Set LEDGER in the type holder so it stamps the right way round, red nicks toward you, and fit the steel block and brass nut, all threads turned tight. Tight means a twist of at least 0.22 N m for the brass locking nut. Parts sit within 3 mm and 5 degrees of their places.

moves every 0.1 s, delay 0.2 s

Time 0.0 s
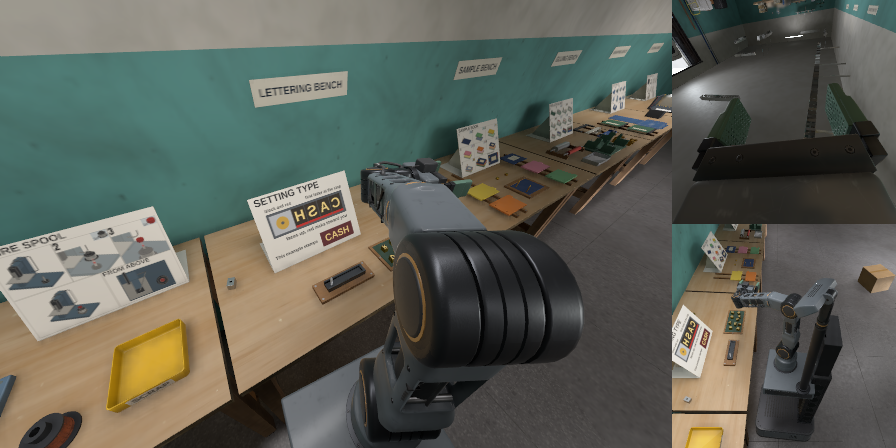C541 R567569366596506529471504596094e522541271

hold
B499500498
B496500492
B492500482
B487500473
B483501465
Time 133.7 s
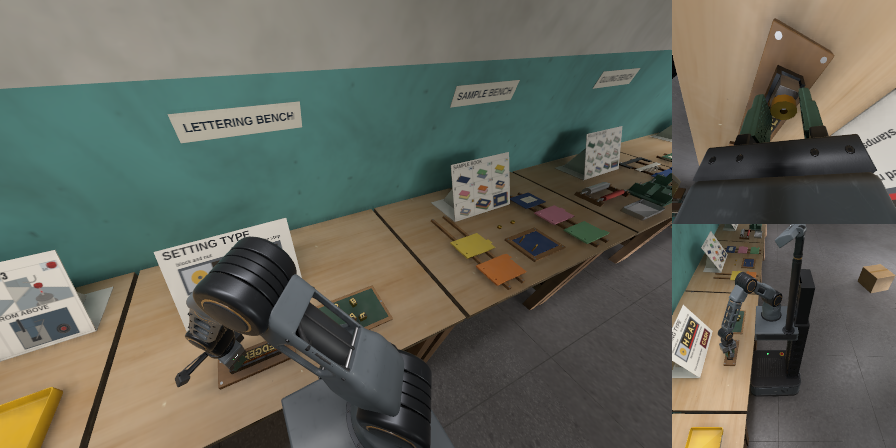C541 R422684306500600500415500553036e469565289

R501500500500447500500
R500500500499447500500
R500500500499448500500
R500500500500456500500
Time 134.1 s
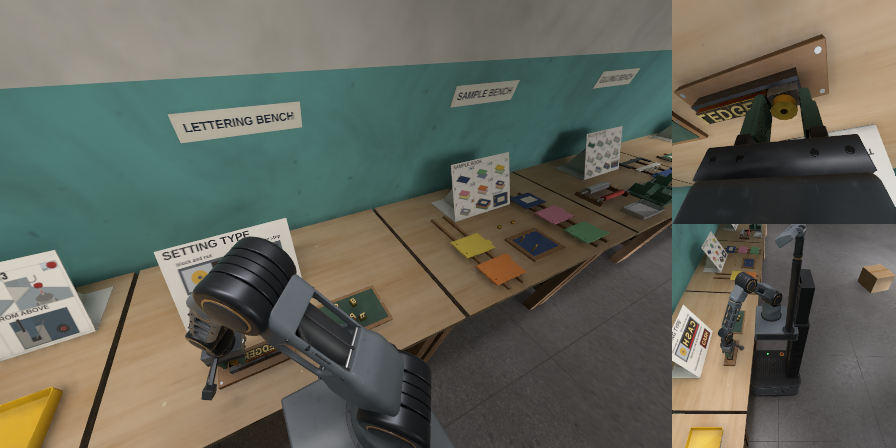C541 R423684306500600500403500475036e469565289

R500500500500467500500
R500499500500482500500
R500500501500494500500
R500500500
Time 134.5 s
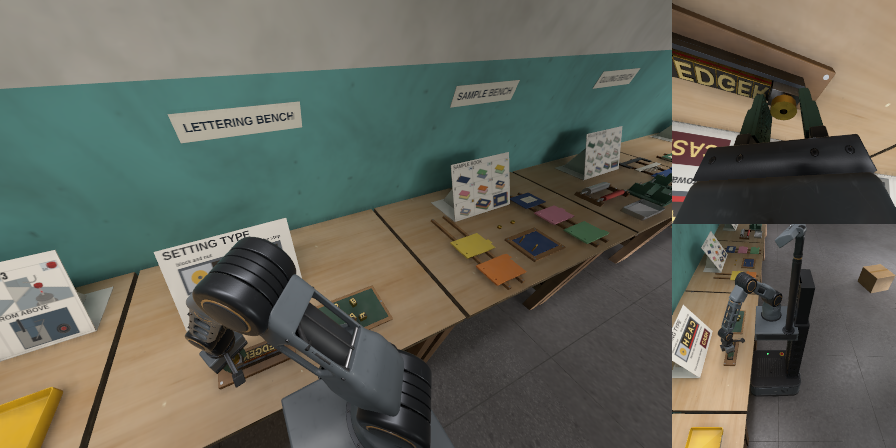C541 R423684306500600500442500418036e469565289

R500500500500501500479
hold
hold
hold
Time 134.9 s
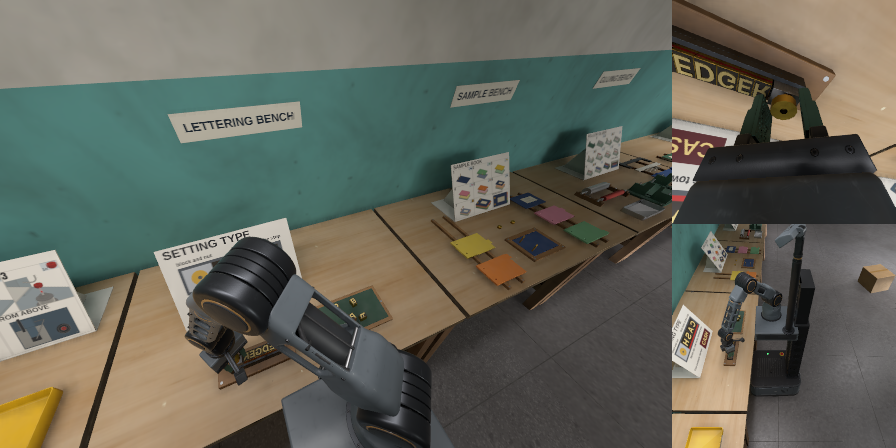C541 R423684306500600500444500417036e469565289

hold
hold
R500500500500502501500
R500500500500513500500
R500500500500527500500
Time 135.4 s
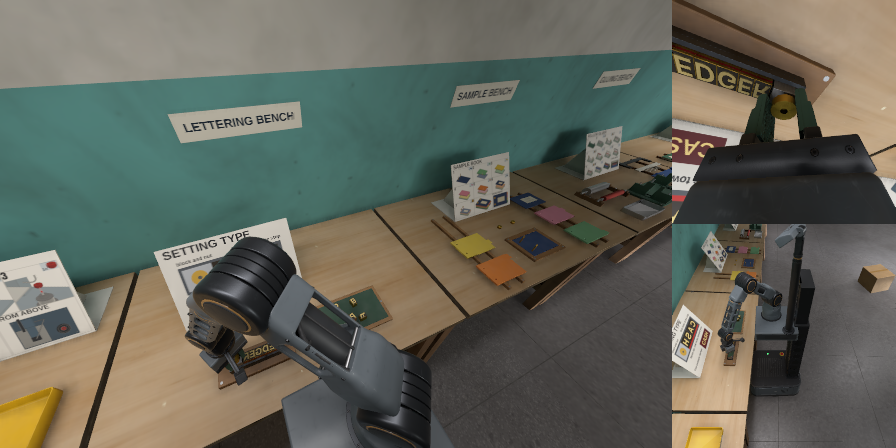C541 R423684306500600500443500418028e469565289

R500500500500540500500
R500500500500549500500
R500500500500552500500
R500500500500552500500
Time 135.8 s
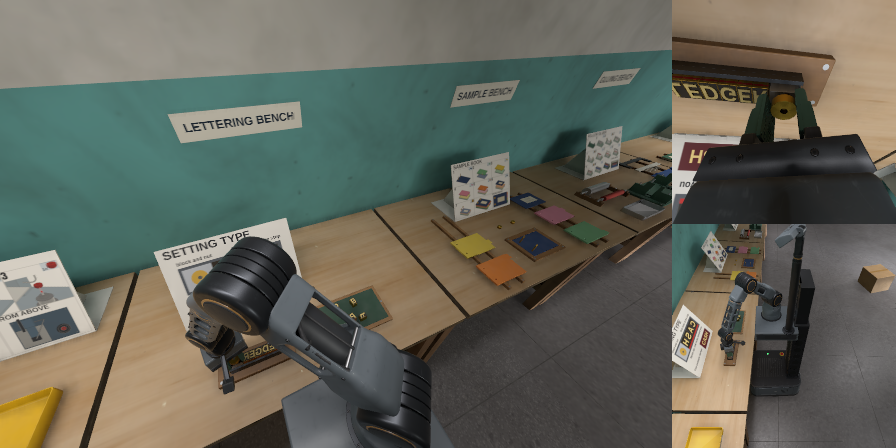C541 R423684306500600500417500444028e469565289

R500500500501553500500
R500500500501553500500
R500500500500553500500
R500500500500553500500
